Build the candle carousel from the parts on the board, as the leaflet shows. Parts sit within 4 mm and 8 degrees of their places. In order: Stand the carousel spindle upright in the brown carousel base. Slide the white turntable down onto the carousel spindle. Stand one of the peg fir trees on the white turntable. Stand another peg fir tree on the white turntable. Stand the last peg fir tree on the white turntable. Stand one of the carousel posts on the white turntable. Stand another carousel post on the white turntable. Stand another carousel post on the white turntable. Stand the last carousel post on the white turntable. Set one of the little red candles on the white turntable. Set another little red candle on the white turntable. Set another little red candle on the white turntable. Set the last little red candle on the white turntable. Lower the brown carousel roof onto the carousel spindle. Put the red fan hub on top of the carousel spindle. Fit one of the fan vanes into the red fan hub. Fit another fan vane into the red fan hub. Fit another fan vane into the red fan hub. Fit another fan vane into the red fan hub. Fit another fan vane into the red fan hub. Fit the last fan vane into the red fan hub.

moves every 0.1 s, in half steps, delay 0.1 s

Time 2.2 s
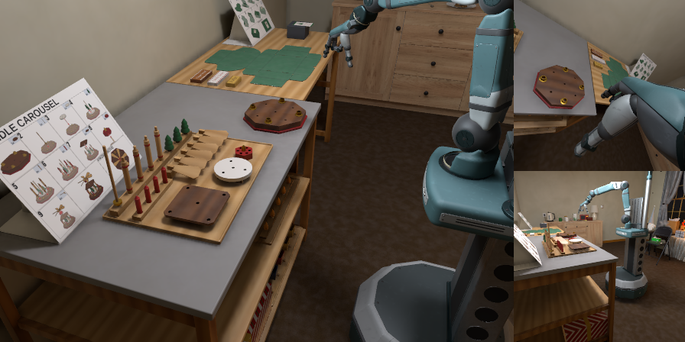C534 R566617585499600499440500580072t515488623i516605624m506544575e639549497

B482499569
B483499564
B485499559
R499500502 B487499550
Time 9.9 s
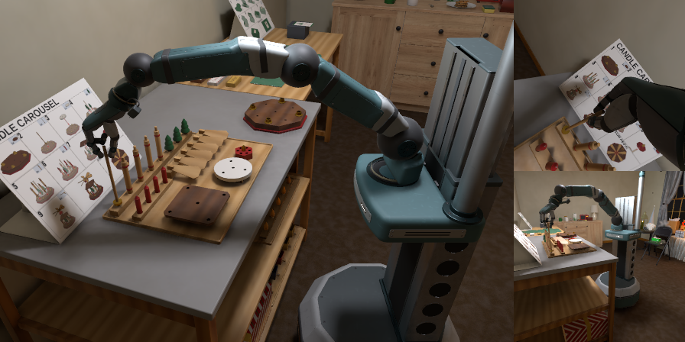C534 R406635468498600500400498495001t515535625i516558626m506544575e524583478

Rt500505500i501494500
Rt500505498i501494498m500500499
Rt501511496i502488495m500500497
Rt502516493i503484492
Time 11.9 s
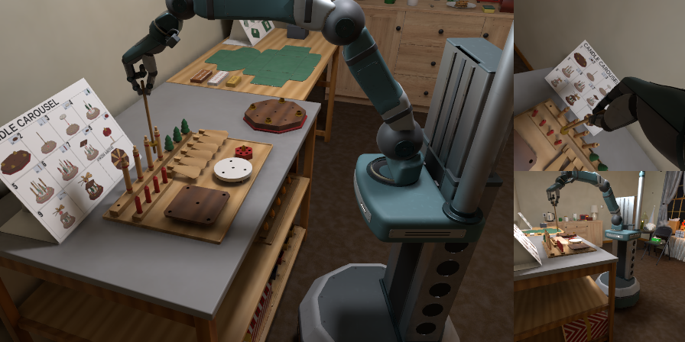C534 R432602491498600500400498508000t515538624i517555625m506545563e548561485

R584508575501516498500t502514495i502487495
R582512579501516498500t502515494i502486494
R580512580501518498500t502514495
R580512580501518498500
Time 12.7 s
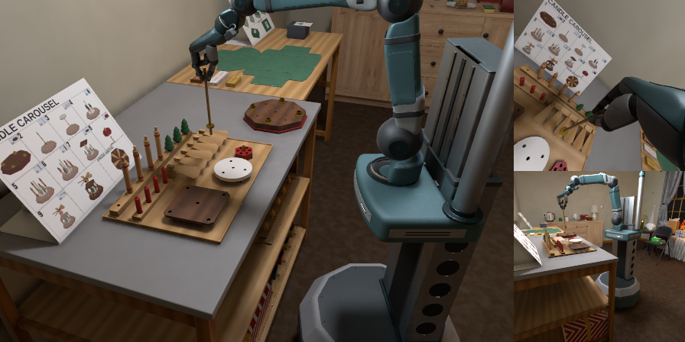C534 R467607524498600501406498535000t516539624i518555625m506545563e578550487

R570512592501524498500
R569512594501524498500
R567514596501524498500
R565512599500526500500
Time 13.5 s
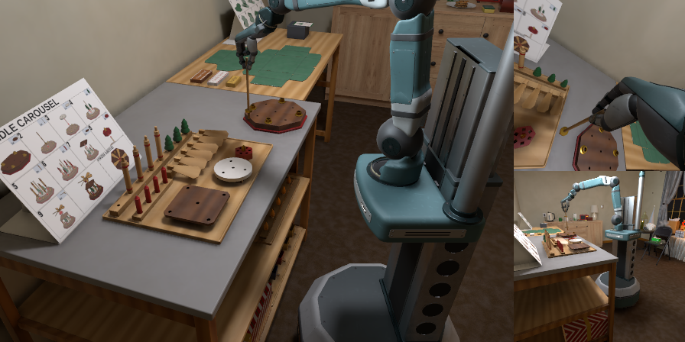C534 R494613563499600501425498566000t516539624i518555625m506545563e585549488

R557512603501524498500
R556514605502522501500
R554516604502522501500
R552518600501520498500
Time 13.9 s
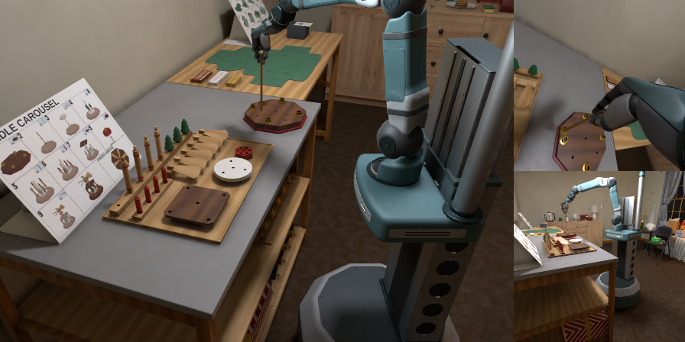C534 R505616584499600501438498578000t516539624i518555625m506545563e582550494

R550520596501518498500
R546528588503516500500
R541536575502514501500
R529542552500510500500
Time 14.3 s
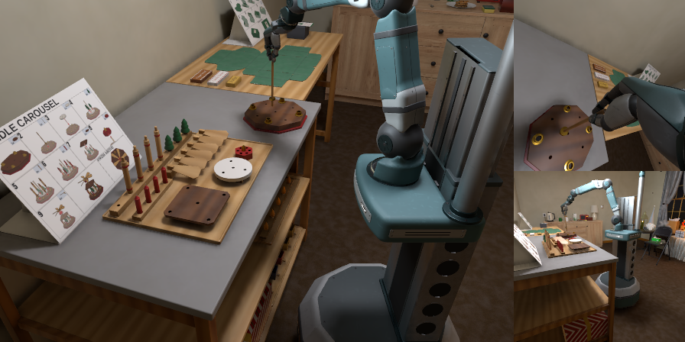C534 R515621603499600501448498586000t516539624i518555625m506545563e579552504

R517540531
R508524513t504512496i501488496
R504508505502500501500t503507498i500493498
Rt502505499i499494498
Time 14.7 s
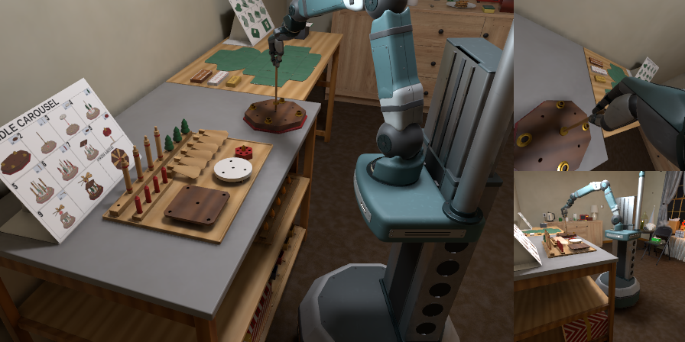C534 R518628609500600501451498587000t517539624i517555626m506545563e577554509

R502500501500500500500
Rt500506498i501494498m500500501
hold
hold
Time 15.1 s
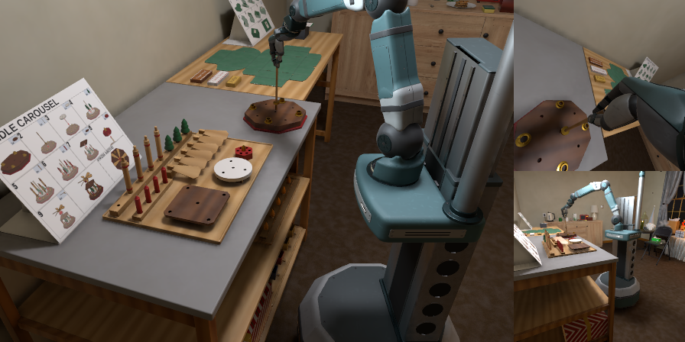C534 R518628609499600502451498587000t518538624i516555626m506545563e577554509

R498502499502500501500
R498504496504498501500
R496508495
R497510498
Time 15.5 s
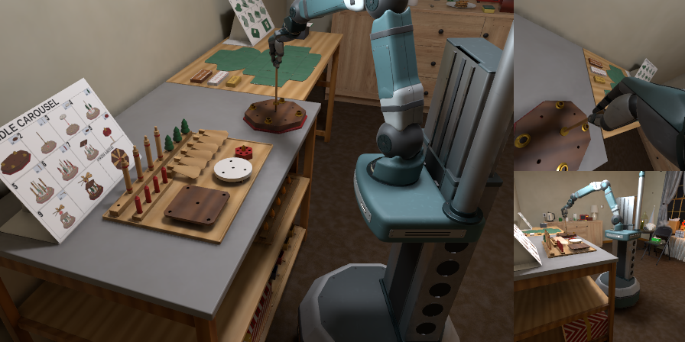C534 R518628608499600503450497587000t518538624i516555626m506545563e578554509

R499510502
R500512500
R501512498
R500512500t498505498i501494498
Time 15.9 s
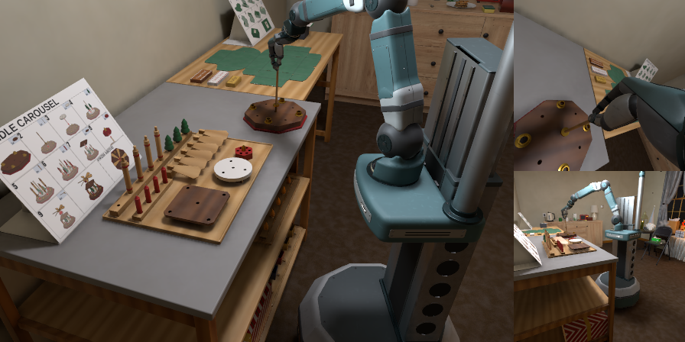C534 R518631608499600504450496587000t518541623i517553625m506545563e577554509

R500512500t498505498i501494498
R500512500t498499501i500500501m500499508
Rt498500502i500498501m500499511
Rt499501501
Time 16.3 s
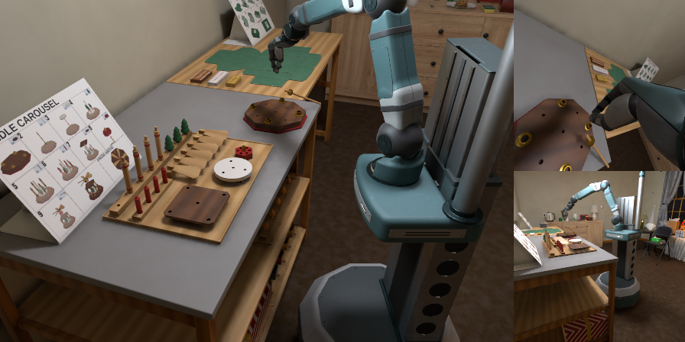C534 R518633608499600503450496587000t516540624i517553626m506544568e577555510

R500500500
Rt500508497i501491497m500500499
Rt500510497i501490497m500500497
Rt500505498i501495498m500500497
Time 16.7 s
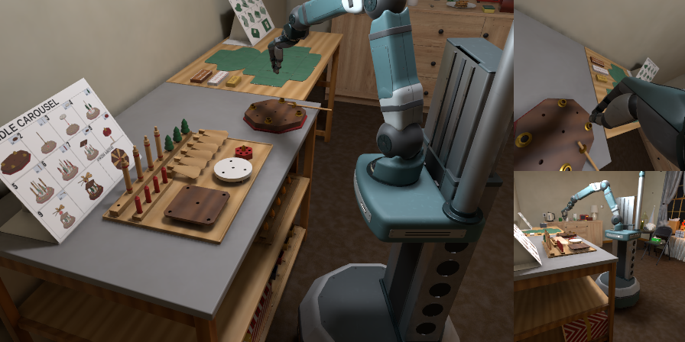C534 R518633608499600503450496587000t516541624i517551626m506544573e577555510

Rt500504499m500500497
Rt500503499i500499500m500500497
Rt500503499i500501500m500499500
Ri500502500m500500502
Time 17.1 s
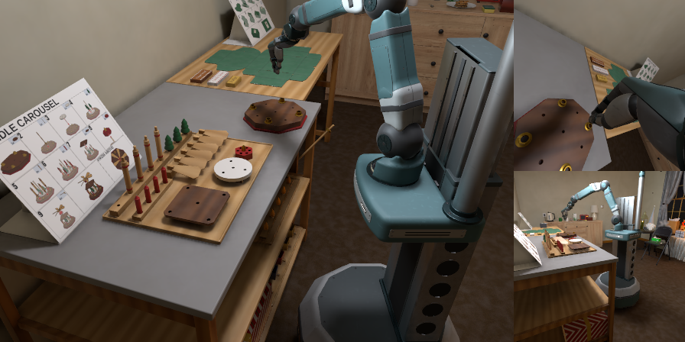C534 R518633608499600503450496587000t515539625i517550625m506544569e577555510

Rt500505499i501499500m500500503
Rt500504499i501500500
Rt500505499i500499500
Rt500505498i500498499
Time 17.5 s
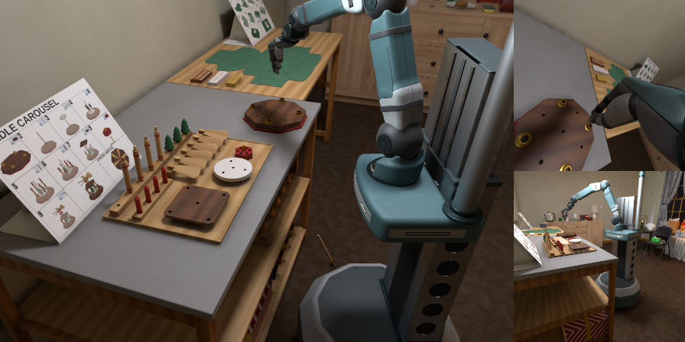C534 R518633608499600503450496587000t515540625i518551626m506544572e577555510

Rm500500499
Rt500505498i501496498m500500498
Rm500500497
hold
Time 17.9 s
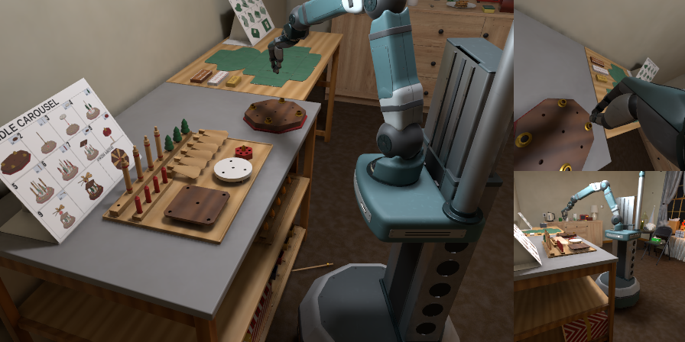C534 R518633608499600503450496587000t515541624i517552626m506544571e577555510

R508500499i500496499m500500498
R526502494500502497500
R550504488499502494500
R572506484497504493500
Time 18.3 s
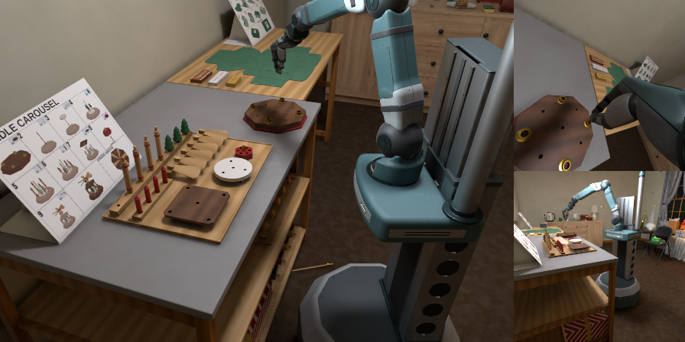C534 R522634607500600503451497587000t515541624i517553626m506544569e578554509

R586508482496506492500
R590508482495506489500t500503499i501496499
R592508484495506489500
R593508482494508491500
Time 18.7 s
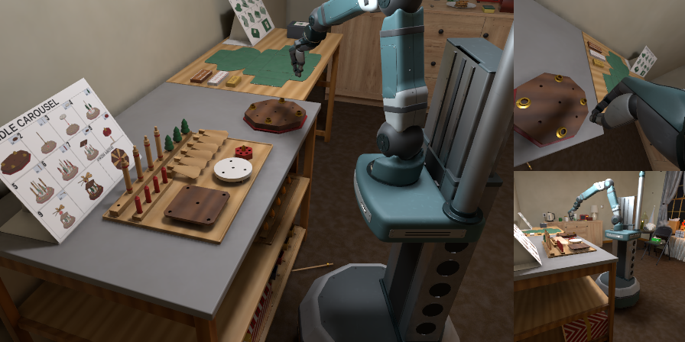C534 R540635603507600501455502589000t515541624i517553626m506544569e584552503

R593508482494508491500
R594508485496508492500
R594508485496510492500
R594508485493510493500i500497499
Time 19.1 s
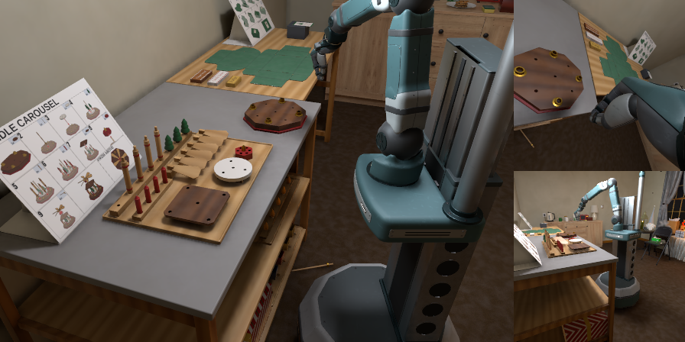C534 R559637599512599497461508592000t515541624i517552626m506544569e588550497

R586508485493510493500
R568506489495508494500
R546502493
R524502497
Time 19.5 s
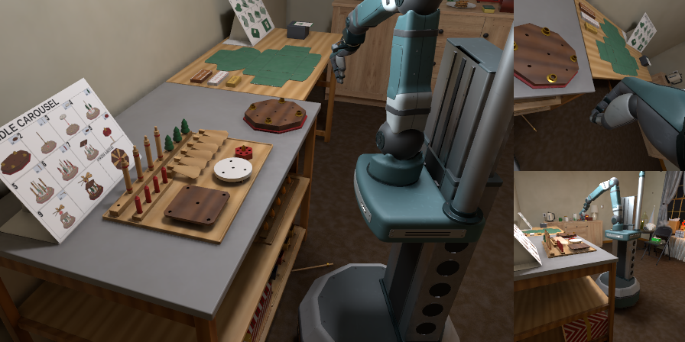C534 R575639596516598492467513594000t515541624i517552626m506544569e591549494

hold
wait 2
R502500501500500500500
hold
hold
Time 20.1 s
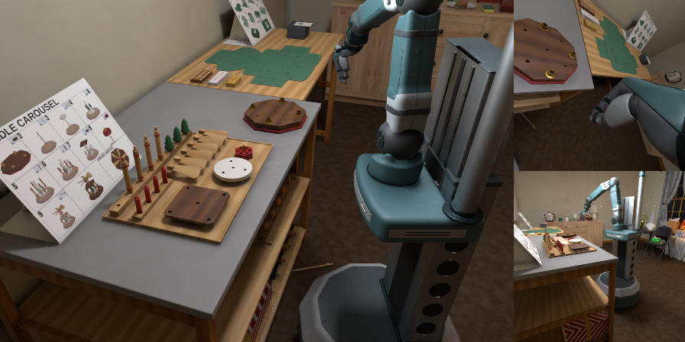C534 R577639596517598492468513594000t515541624i517552626m506544569e591549493

hold
Rt500502499i501499500
Rt499492501i500511502m500500506
Rt499474503i500526503m499504529
Rt500460502i502544500m497535552
Rt501458498i504544496m497560547
Rt501469496i504528496m499557525
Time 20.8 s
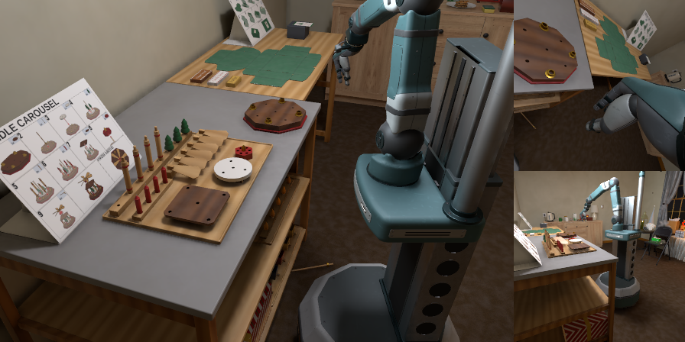C534 R577639596517598492468513594029t514518627i518576629m505549601e591549493

Rt500482496i502515496
Rt500492498m501511499
hold
hold
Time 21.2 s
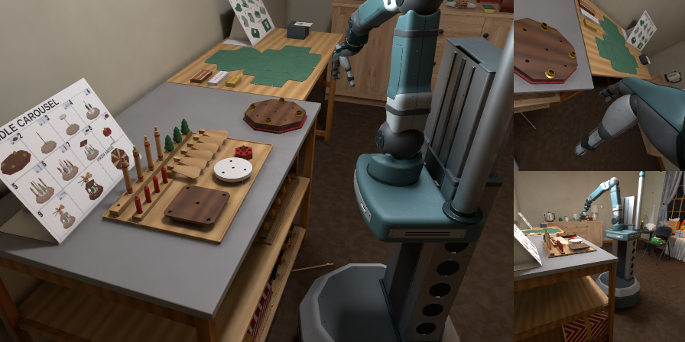C534 R577639596517598492468513594096t515487623i521605624m504605626e591549493

R502504501t500501500
R502512501i500499500e500514500
R500522500e501524498
R498526499e501530498
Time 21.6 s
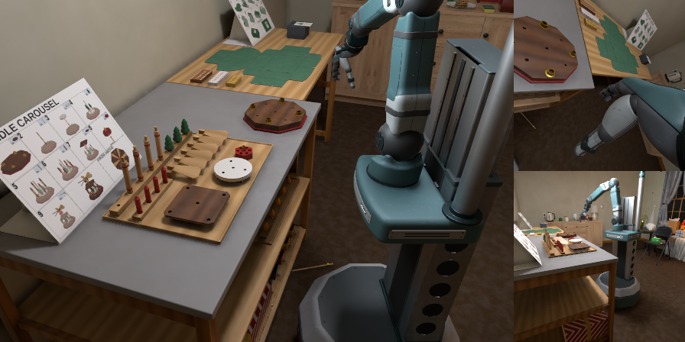C534 R577641596517598492468514594096t515488623i521605624m504606625e591550494

R500532500i500501500e500534500
R500540500e500540500
R500548500e500542503
R500550500e499542504
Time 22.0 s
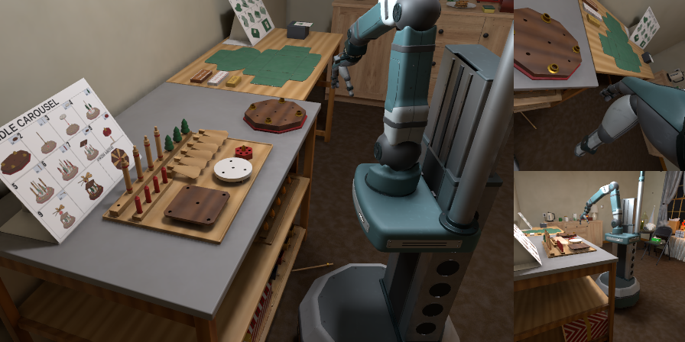C534 R577649596517598492468513594096t515488623i521606624m504606625e591558494

R500548500e500542503
R500544500e500542500
R500540500e500542500
R500540500e500542500
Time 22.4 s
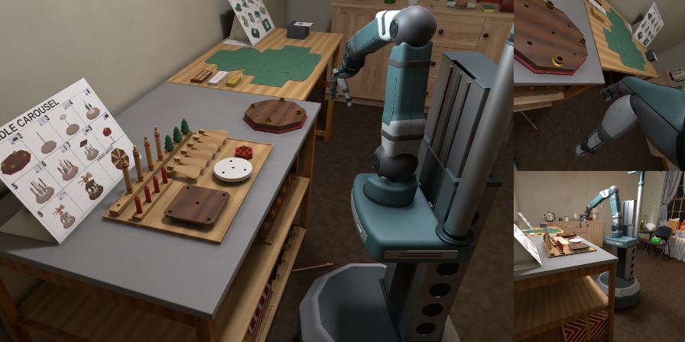C534 R577658596517598492468513594096t515488623i521606624m504606625e591567494

R500540500e500542500
R500542500e500542500
R500540500e500542500
R500542500e500542500
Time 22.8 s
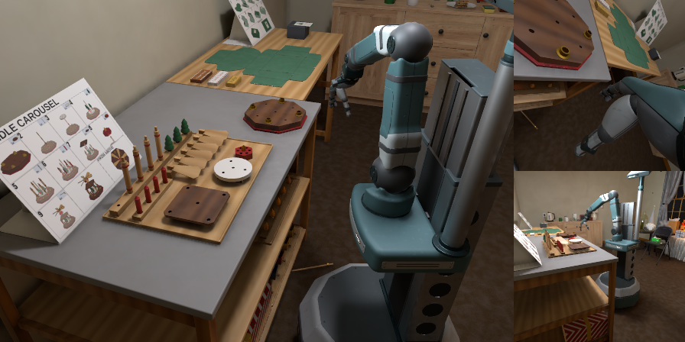C534 R577667596517598492468513594096t515488623i521606624m504606625e591576494

R500540500e500542500
R500542500e500542500
R500540500e500542500
R500540500e500542500
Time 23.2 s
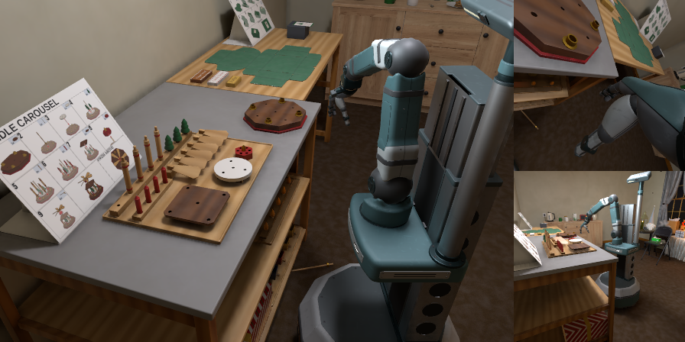C534 R577678596517598492468513594096t515488623i521606624m504606625e591585494

R500542500e500542500
R500542500e500542500
R500542500e500542500
R500540500e500542500
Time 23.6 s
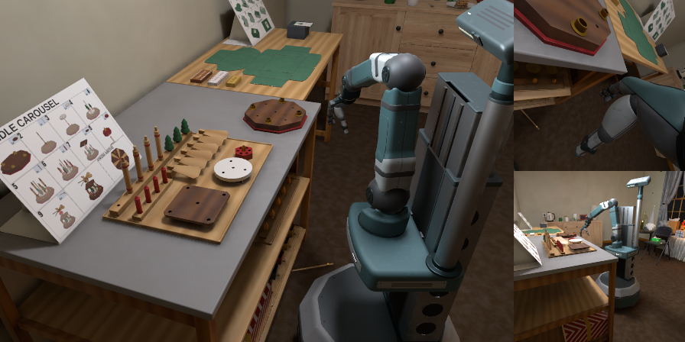C534 R577687596517598492468513594096t515488623i521606624m504606625e591595494

R501542498e500542500
R500540500e500540500
R500540500e500540500
R500542500e500540500
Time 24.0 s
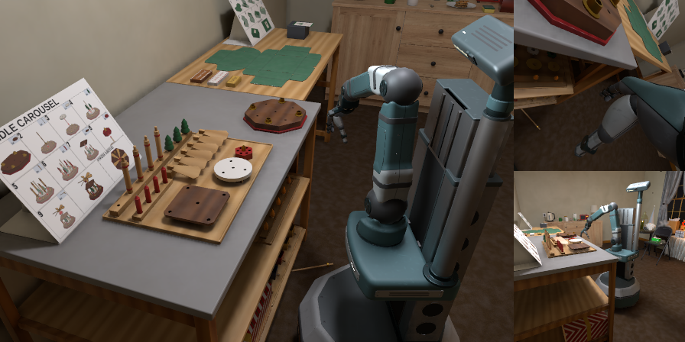C534 R577695596517598492468513594096t515488623i521606624m504606625e591604494

R500540500e500540500
R500538500e500540500
R500538500e500540500
R500540500e500540500
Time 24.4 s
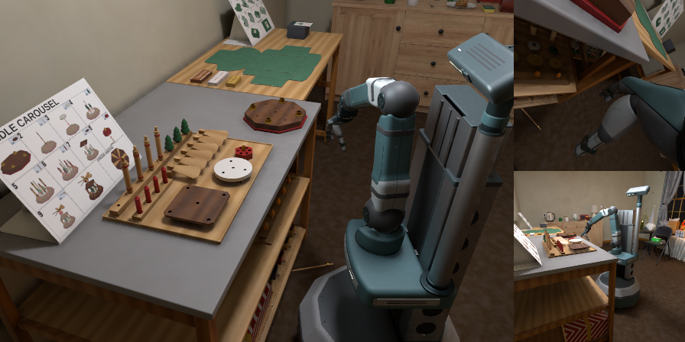C534 R577705596517598492468513594096t515488623i521606624m504606625e591612494

R500540500e500540500
R500540500e500540500
R500538500e500540500
R500538500e500540500
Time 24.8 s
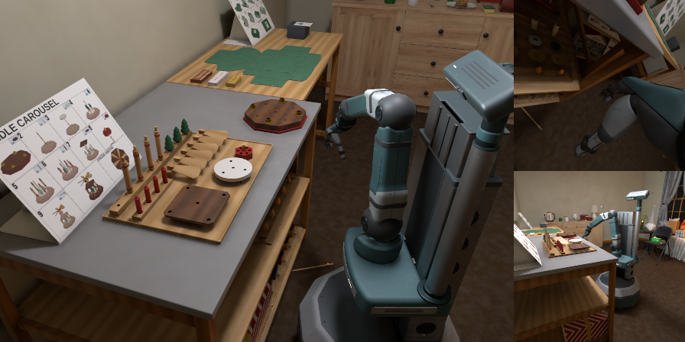C534 R577713596517598492468513594096t515488623i521606624m504606625e591621494

R500538500e500540500
R500536500e501540498
R500528500e501540496
R500520500e501530496
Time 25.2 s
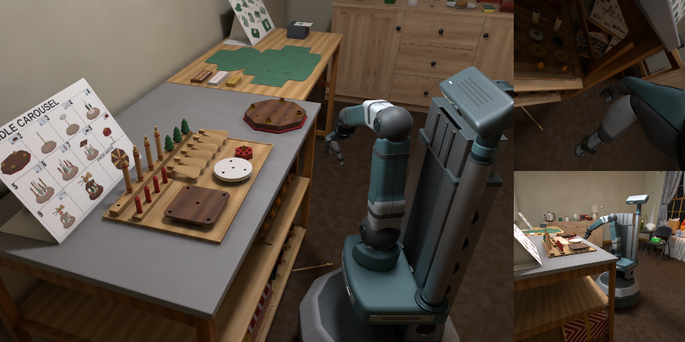C534 R577721596517598492468513594096t515488623i521606624m504606625e591630494

R500514500e501516498
hold
hold
hold
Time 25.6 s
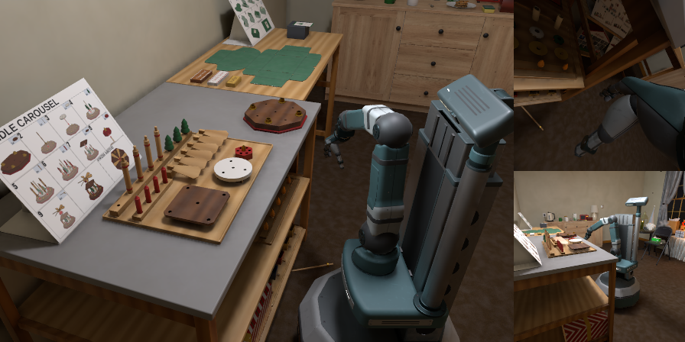C534 R577724596517598492468513594096t515488623i521606624m504606625e591634493

hold
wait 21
R500522497500502500500t500518502i500488501m500488500
R498548496500504503500
R496576492502504504500t500515501i500487500m500488500
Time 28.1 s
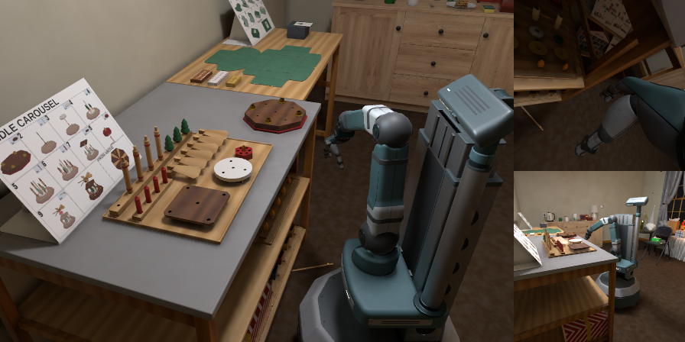C534 R577725596517598492468513594096t515492624i521603625m504603625e591634494

R494594491502504504500t500511500i500489500m500488500
R494602491504504505500t500512500i500487500m500488500
R494604491504506505500t500513500i500487500m500488500
R494606488504506505500t500511500i500488500m500488500
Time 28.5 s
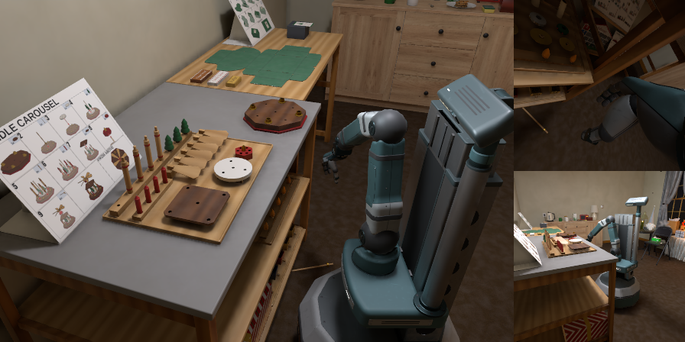C534 R576745594514599493471511595060t515511625i521585625m504586625e590636502

R492606490504506505500t500508500i500490500m500488500
R492604490504504505500t500501500i500497500m500499500
R492604490504504505500t500502500i500496500m500496500
R494604488504506505500t500503499m500498500
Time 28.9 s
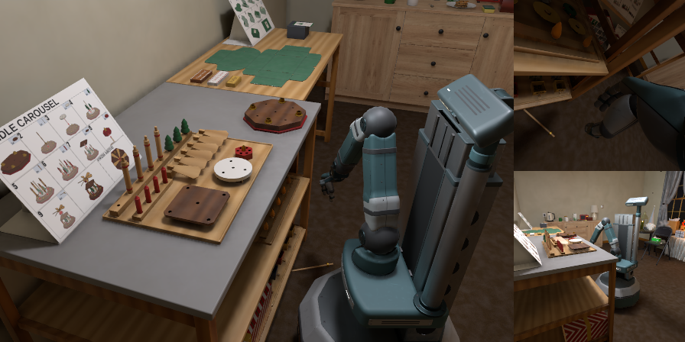C534 R575768592510599495475508596037t515521625i521572625m504574625e588641517

R495604489504506505500t501510498i500493499m500495499
R492606490504504505500t500503500i500498500m500499500
R492604490504504505500t500498500i500501500m500499500
R494602491504504505500
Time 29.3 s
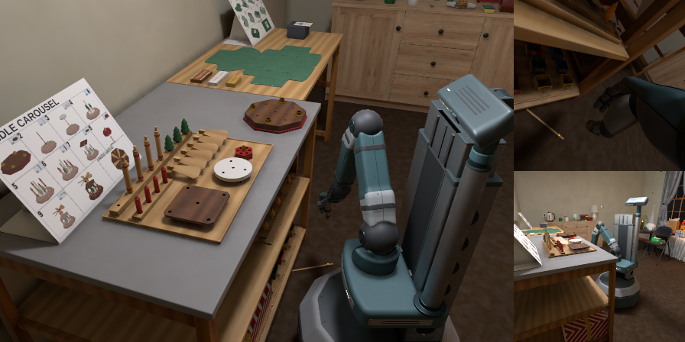C534 R573791590506600497478505598027t516527624i521568625m504571625e584654536

R493600493504504505500
R490596493502504504500
R489592495502502504500
R487588498
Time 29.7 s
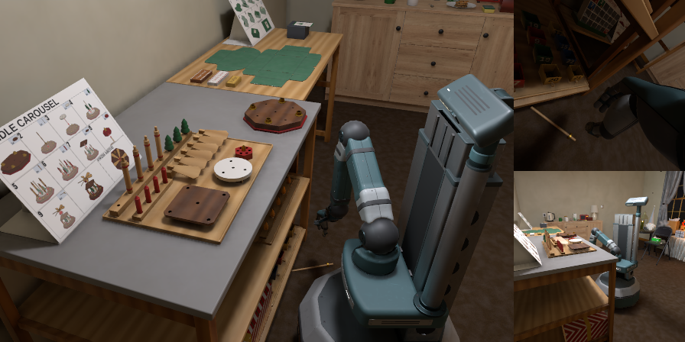C534 R571813588502600498481502598032t515523624i521570625m504570625e581672552

R487584501502500501500
R487580501502498501500
R484574501502498501500
R483570503502498501500
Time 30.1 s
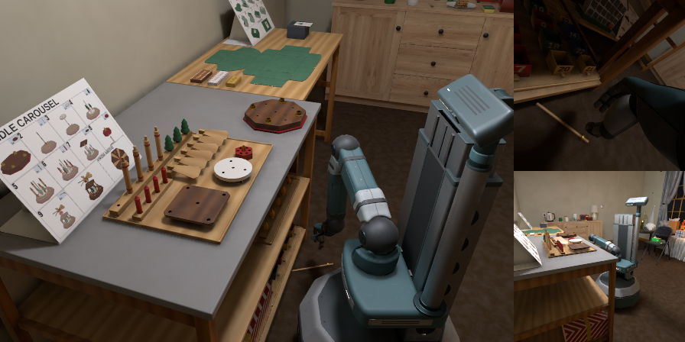C534 R569830588501600499481501598032t515523624i521570625m504570625e578691561

R485568504502498501500
R485566504500496500500
R484560506
R487552505500498500500
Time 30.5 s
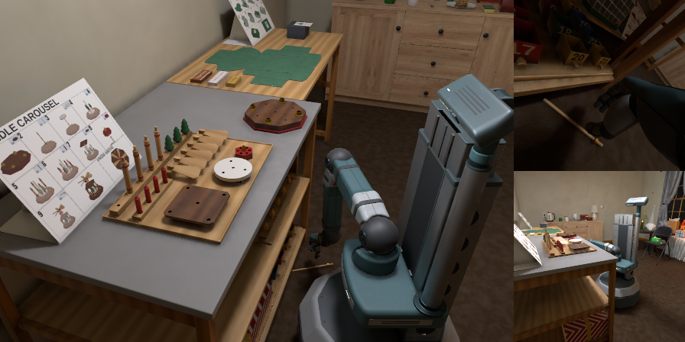C534 R565847589500600500479500598032t515523624i521570625m504570625e575706564

R489542502500498500500
R493524500
R497508500
hold
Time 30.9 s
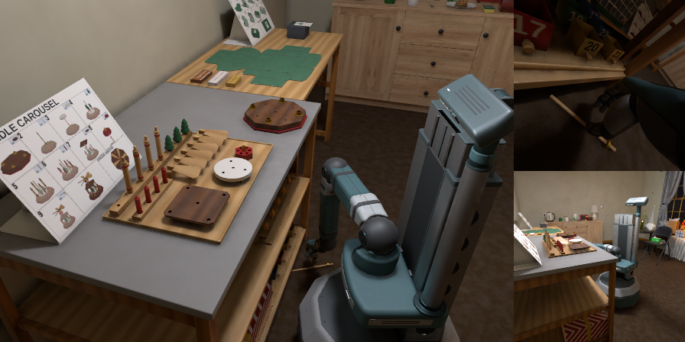C534 R563856590500600499477501597032t515523624i521570625m504570625e573715565

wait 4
R498498499
hold
hold
hold
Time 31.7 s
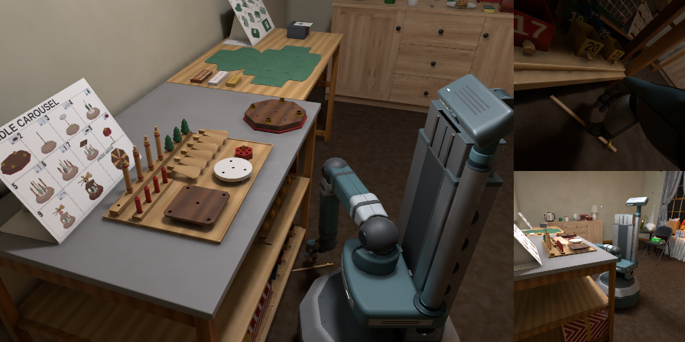C534 R563856590500600499477501597032t515523624i521570625m504570625e573715565

R500514500502500501500
R500530500503500500500
R500538500503500500500
R502538501504500501500
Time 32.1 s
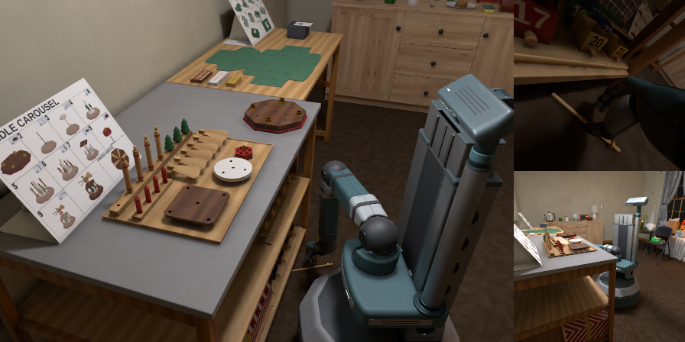C534 R563860590500600501477499597032t515523624i521570625m504570625e573718565

R501538498
R501534498503500500500
R500526500
R500518500
